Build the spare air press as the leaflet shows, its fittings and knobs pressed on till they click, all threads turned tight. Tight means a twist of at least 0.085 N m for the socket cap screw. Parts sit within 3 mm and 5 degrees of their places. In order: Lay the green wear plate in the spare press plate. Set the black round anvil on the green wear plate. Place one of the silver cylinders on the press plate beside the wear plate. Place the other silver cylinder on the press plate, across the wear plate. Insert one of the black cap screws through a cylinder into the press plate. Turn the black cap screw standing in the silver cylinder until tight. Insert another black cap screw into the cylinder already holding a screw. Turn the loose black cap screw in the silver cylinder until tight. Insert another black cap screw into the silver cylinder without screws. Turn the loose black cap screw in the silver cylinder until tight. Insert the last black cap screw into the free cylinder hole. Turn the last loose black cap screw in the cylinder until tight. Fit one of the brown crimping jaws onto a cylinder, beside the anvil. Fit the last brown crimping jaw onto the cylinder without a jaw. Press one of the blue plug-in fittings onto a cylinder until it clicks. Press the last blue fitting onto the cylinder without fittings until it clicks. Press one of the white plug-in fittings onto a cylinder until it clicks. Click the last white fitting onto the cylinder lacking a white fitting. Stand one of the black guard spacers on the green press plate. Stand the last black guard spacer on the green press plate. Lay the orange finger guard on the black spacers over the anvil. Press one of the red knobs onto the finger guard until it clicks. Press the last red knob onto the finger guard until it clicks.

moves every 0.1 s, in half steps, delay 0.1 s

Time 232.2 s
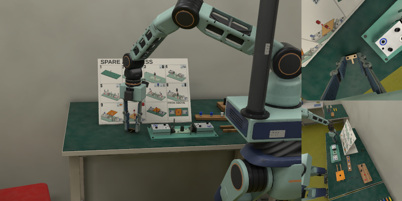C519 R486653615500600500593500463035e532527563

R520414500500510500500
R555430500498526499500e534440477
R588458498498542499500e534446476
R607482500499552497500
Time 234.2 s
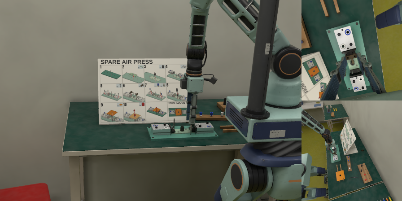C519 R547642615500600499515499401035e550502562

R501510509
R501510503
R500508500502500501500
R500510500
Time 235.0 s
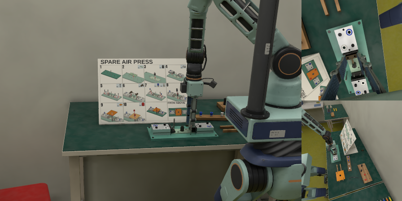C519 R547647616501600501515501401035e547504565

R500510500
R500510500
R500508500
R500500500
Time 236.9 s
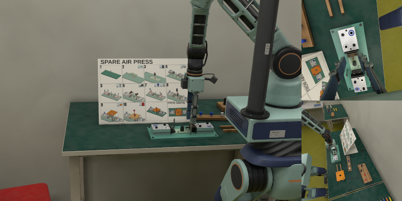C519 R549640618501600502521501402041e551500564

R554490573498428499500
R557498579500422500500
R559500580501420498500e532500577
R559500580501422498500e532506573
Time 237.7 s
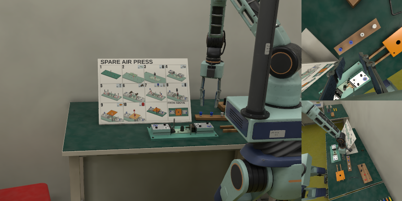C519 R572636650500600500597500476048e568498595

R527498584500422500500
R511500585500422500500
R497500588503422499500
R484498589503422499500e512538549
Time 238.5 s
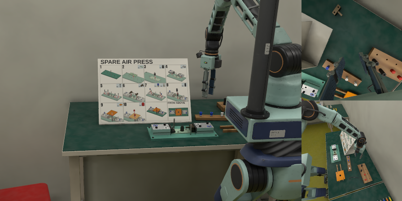C519 R574636689500600499557501582049e579512620

R420498566502442501500
R395498537502462501500
R390502514502486501500
R402520515504496502500
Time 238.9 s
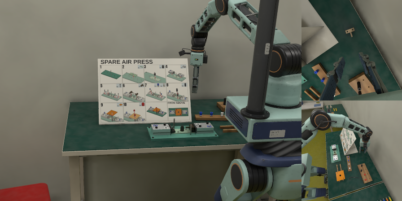C519 R557636703500600499516501599049e577526628

R425540527
R458546532
R486536529
R499520517
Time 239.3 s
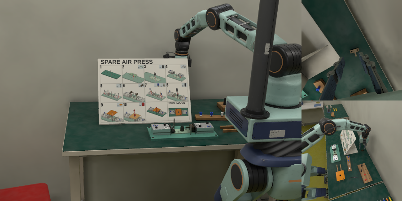C519 R541643707500600499514500599049e571541631

hold
hold
hold
R501518503500496500500
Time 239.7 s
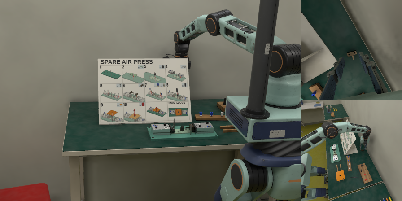C519 R541646709500600500514500599049e571545632

R503534503500494500500
R504540502500496500500
R499532502
R500520500
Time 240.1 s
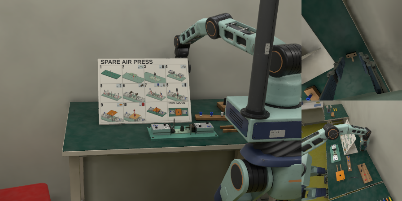C519 R541652710500600500511500599049e571549633

hold
hold
R500498500500500500460
R500500500500498500460
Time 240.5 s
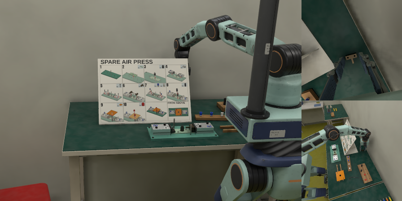C519 R541654710499600500511500599049e571551634

R500500500500500500460
R500500500500500500460
hold
hold
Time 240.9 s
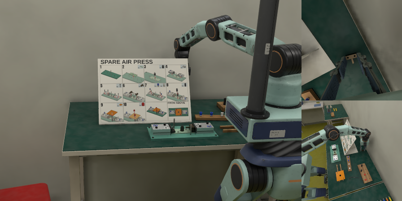C519 R541654710499600500511500599036e571551634

hold
hold
R499478493
R502454486
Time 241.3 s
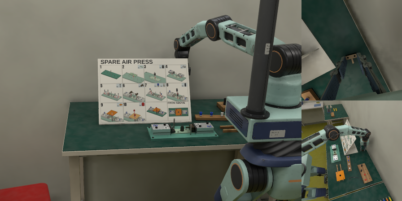C519 R541654710499600500511500599035e571551634

R507424473e493418475
R521412466e498402464
R560428476
R601462489
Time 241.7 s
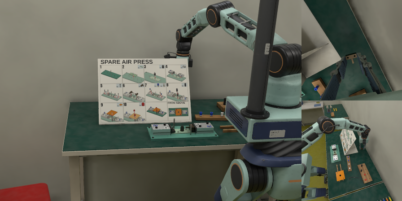C519 R543639705499600501511499599035e571533628

R622486496
R616496484
R591500445
R557500409
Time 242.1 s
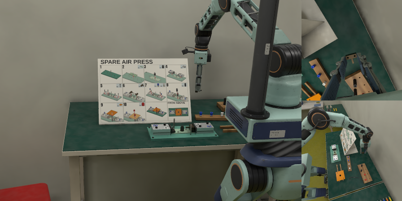C519 R567634702499600500511500599035e582520627

R522500383
R497500375e486434435
R487502377e484446436
R485502374
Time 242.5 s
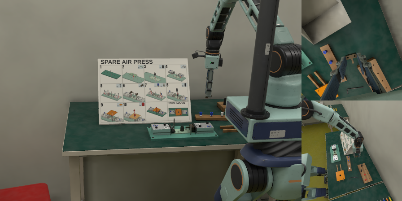C519 R574634679499600501511499599035e584504614

R479500378498498499500
R465500378498496499500
R448502388496492498500
R431500396496488498500
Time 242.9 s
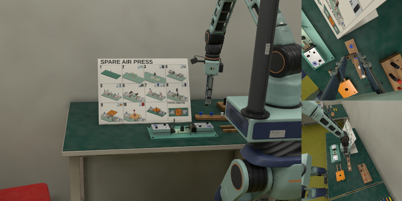C519 R569634652499600502509499600035e583493600

R417500410498486499500
R406500414500484500500
R404500420500484500500e458500451
R405502422500482500500e457504453
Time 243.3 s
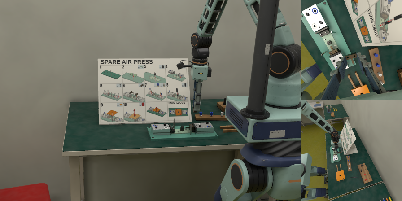C519 R552634631500600501499499600035e576490589

R413510430499484502500e459512465
R422522438499486502500e457518477
R453536462e462524497
R482542486
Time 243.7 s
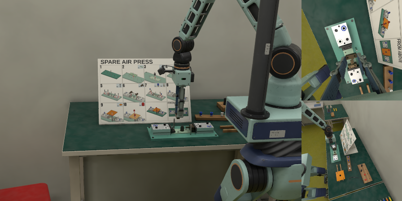C519 R533637615501600501487499599035e566493580

R498528499
hold
R502498501500498500500
hold
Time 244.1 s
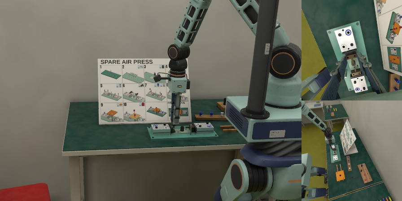C519 R530643613500600501486499599035e562496582

R500500500
R499504497
R497506497497500501500
R497508497
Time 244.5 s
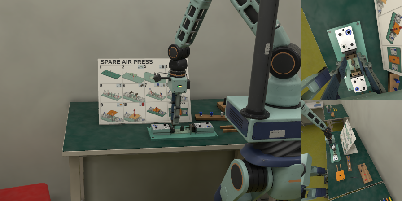C519 R530643613500600501485499599035e561496582

R500508500
R500510500
R500510500
R500508500
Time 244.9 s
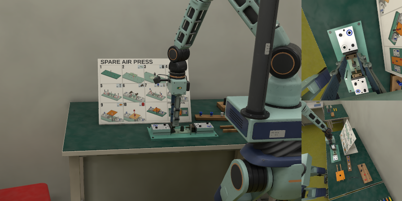C519 R530645613500600500485500599035e561497583

R500508500
R500500500
hold
hold
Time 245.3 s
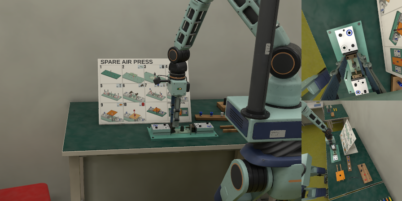C519 R530645613500600500485500599035e561498584

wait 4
R502498501
R503494499
R501496498
R500504500
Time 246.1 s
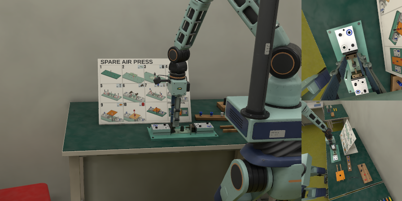C519 R530645613500600500485500599035e561497584

R500508500
R500508500
R500508500
R500510500
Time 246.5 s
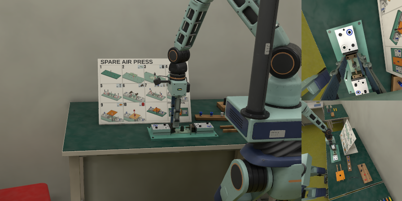C519 R530646613500600500485500599035e560498584

R500510500
R500508500
hold
R500500500
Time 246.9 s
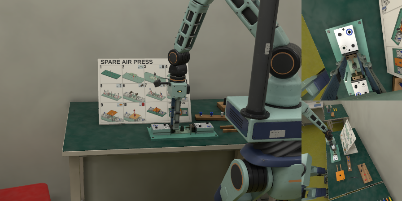C519 R530648613500600500485500599035e559499585

hold
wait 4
R500500500500500500510
R500500500500500500505
hold
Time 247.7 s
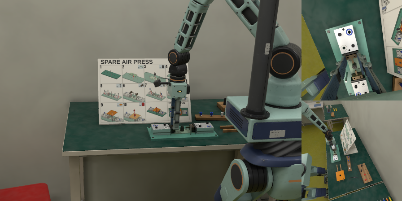C519 R530648613500600500485500599037e559499585

R498488504
R499468502
R515452511500510500500
R540446524500526500488
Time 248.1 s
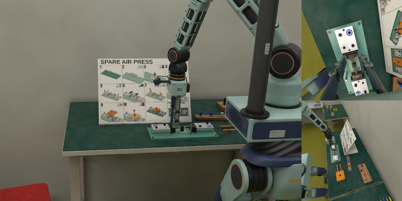C519 R530645613500600500485500599040e561497584

R565458541500542500500
R585482552500554500500
R589498566498556499500
R583502579498550499500
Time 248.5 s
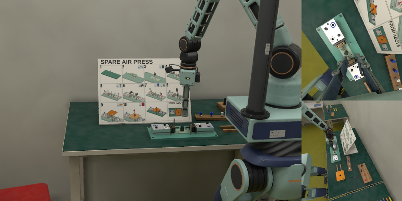C519 R543636621499600500515500599028e571491583

R568502590501536498500
R551500598501522498500e504520545
R537500601501510498500e501526548
R529504600e503530554
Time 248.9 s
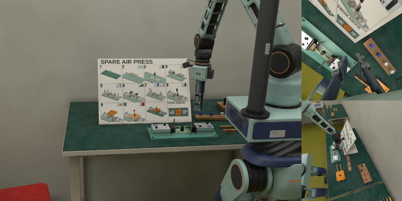C519 R558636640500600500543500590028e575493594

R519514573e500530546
R509526539e495526533
R503526514502500501500e494518519
R498512504
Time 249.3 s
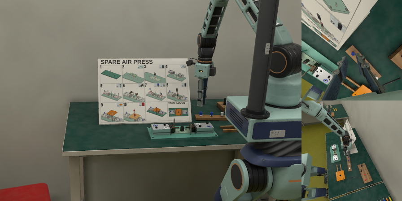C519 R563640657500600499544500590028e575501605

hold
hold
R500504500
R502520501
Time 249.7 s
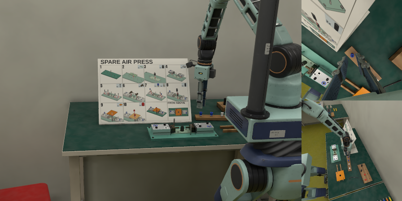C519 R563641657500600500544500590028e574501605

R502536501
R501540503
R502534501
R500520500
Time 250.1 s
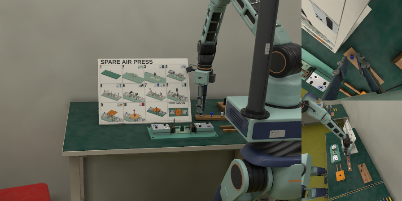C519 R563647657500600500544500590028e573504608

hold
hold
R500500500500500500472
hold
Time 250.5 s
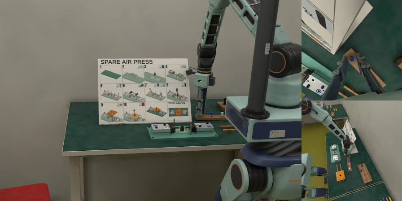C519 R563650657500600500544500590028e573506610

hold
hold
hold
hold
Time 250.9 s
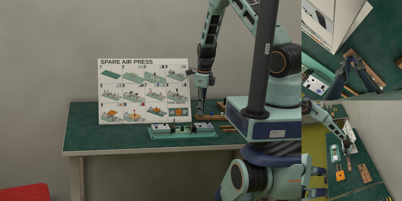C519 R563650657500600500544500590012e573506610

hold
hold
R500482500
R501460498
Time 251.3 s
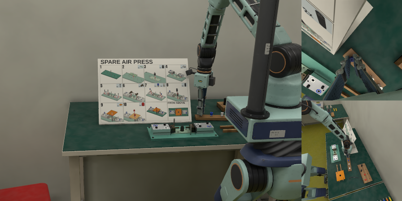C519 R563650657500600500544500590011e573506610

R501436492
R502426481
R505440452
R506462424498500499500
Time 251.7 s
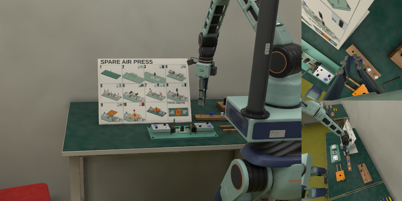C519 R564636654500600501544500590011e576498602

R506484409
R509496404e511470450
R510502402496500500500e510474452
R509502404
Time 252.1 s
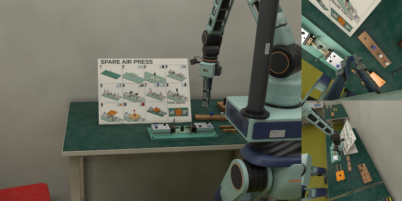C519 R565632634500600500544500590011e580489590

R507510414
R505522424
R503532451
R502534479497500501500
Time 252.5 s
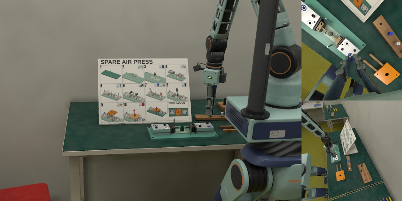C519 R567636616500600499544501590011e582485582

R500522496
hold
hold
hold
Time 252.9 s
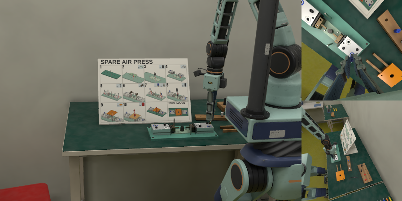C519 R567639615499600498544502590011e580487586

hold
R499502502
R497506503501500498500
R497508501
R500508500
R502510501
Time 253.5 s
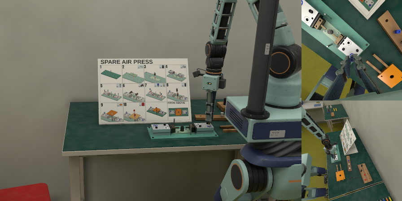C519 R567641615500600498544501590011e578488587

R500510500
R500510500
R500510500
R500510500
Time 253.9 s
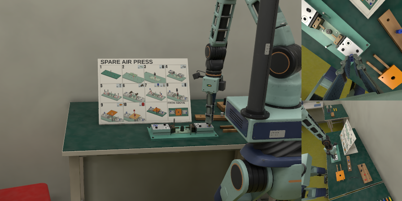C519 R567643615500600498544501590011e578489589

R500508500
R500508500
R500508500
R500500500
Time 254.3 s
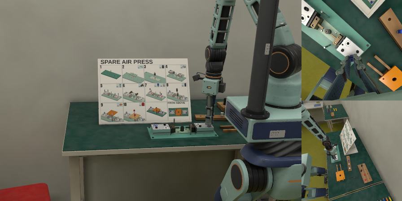C519 R567645615500600498544501590011e577491591

hold
hold
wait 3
R500498500500500500512
hold
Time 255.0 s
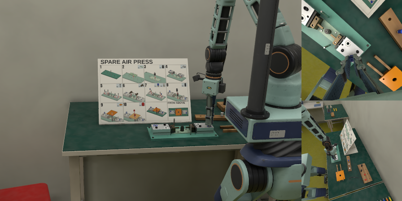C519 R567645615500600499544501590011e577491591

hold
hold
hold
R500486500
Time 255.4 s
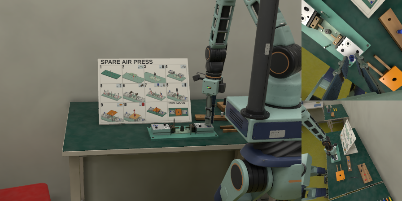C519 R567644615500600499544501590024e577491591

R501468503
R507460525
R514464558500500500505
R519480582
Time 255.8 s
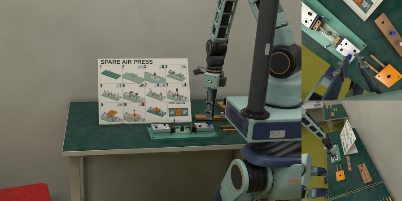C519 R568638619500600499544501590024e580487586

R521492594
R521500598
R523500599503500499500
R522500596
